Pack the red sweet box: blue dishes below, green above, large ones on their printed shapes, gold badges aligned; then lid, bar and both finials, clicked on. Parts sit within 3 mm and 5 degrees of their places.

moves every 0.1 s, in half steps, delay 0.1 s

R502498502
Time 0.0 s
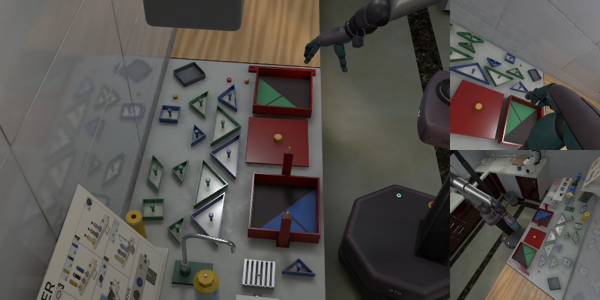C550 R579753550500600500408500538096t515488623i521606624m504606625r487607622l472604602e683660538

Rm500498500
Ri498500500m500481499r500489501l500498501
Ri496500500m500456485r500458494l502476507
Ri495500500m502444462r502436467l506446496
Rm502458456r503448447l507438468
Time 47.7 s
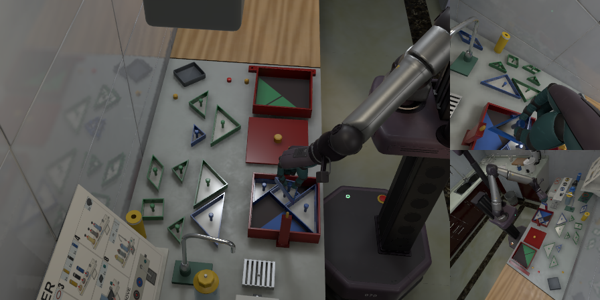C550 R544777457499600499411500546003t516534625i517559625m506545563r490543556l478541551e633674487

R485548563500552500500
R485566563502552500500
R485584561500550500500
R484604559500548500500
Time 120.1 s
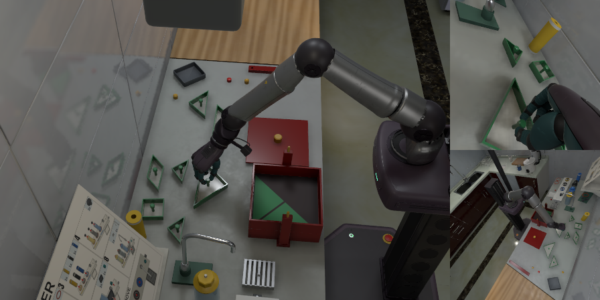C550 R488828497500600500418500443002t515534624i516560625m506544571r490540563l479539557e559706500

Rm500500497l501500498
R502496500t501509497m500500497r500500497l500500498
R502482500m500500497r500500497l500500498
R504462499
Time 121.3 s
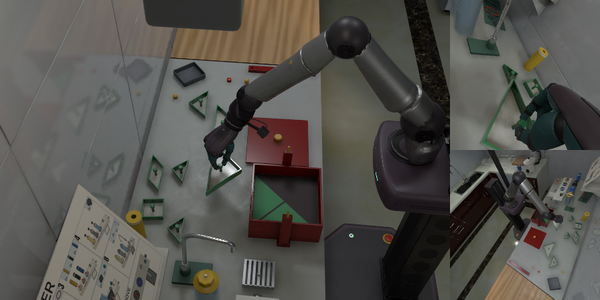C550 R502798489500600500418500443003t515535624i515560626m507545563r490542556l478542551e578680491

R630460436
R632482434500498500500
R624510439
R610530447
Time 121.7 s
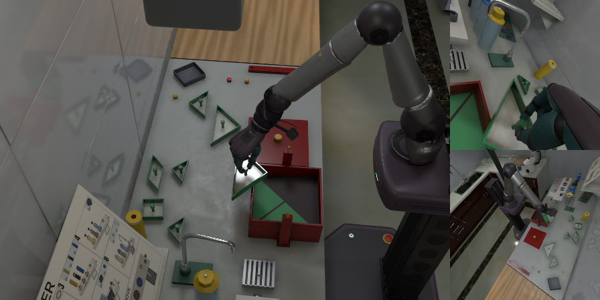C550 R524795478499600500419499442003t515535624i515560626m507545562r490542556l478542551e592671489

R582544464
R551546478
R529536490
hold
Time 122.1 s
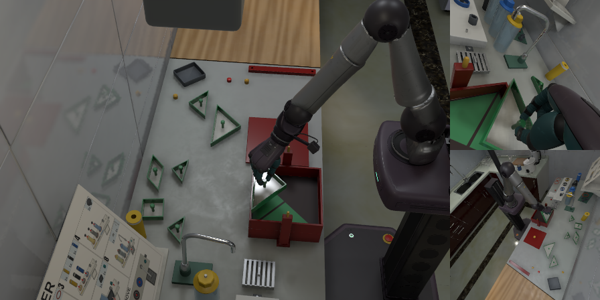C550 R532801474500600500419500442003t515535624i515560626m507545562r490542556l478542551e592671490

hold
hold
hold
hold
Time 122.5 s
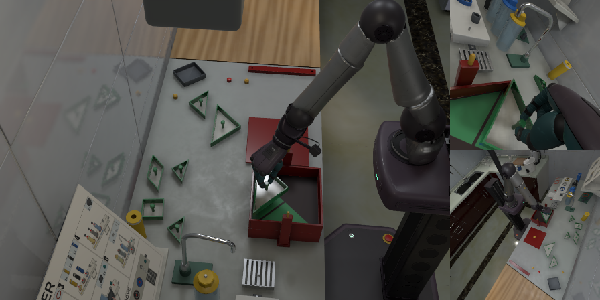C550 R532802474500600500419500442003t515535624i515560626m507545562r490542556l478542551e591671490

R502504502500498500500
R502508502
R502516502
R500518502498498500500
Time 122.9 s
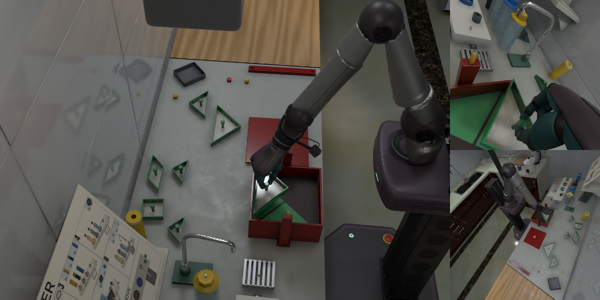C550 R532804474500600500419500441003t515535624i515560626m507545562r490542556l478542551e590672491

R500520502
R498520502
R496520501t501508498i502491497
R494520501
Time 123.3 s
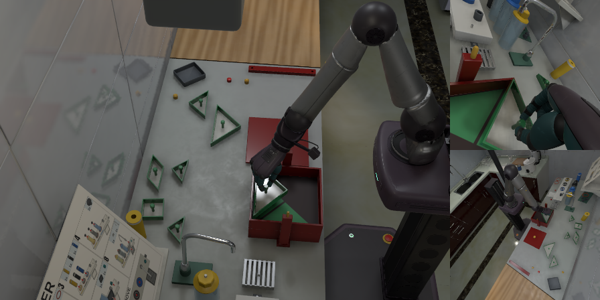C550 R532807474500600499420500440003t515535624i516560626m507545562r490542556l478542551e587674491

R496522501
R498522500
R502522502
R502520502
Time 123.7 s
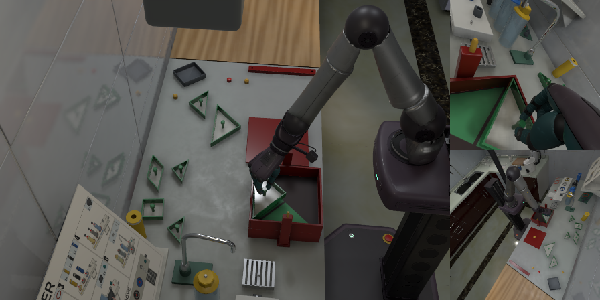C550 R531810474500600499420500440003t515534625i516560625m507545562r490542556l478542551e583677491

R504520501
R504522501
R504520499
R502518502
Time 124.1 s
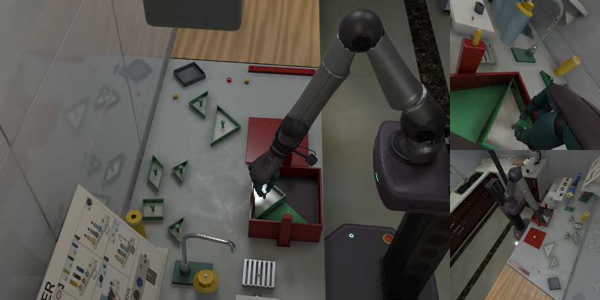C550 R531814474500600499420500440003t515534625i516560625m507545562r490542556l478542551e580679491

hold
hold
hold
hold
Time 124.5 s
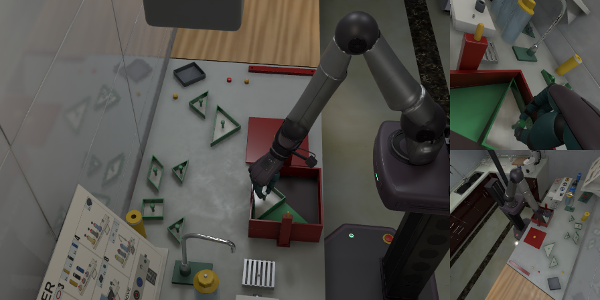C550 R531815474500600499420499440003t515534625i516560625m507545562r490542556l478542551e579680491

R502500502500502500500
R500498502500504500500
R500498500500506500500
R500500500500506500500
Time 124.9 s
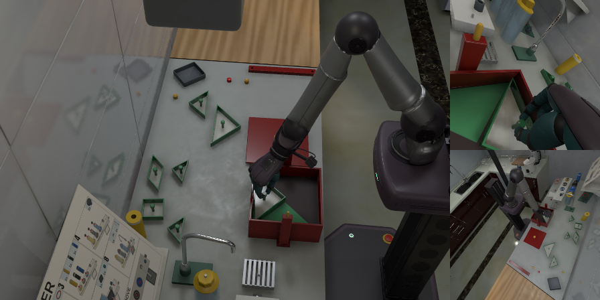C550 R531815474500600499419500442003t515534625i516560625m507545562r490542556l478542551e579680491

R500500500
hold
hold
hold
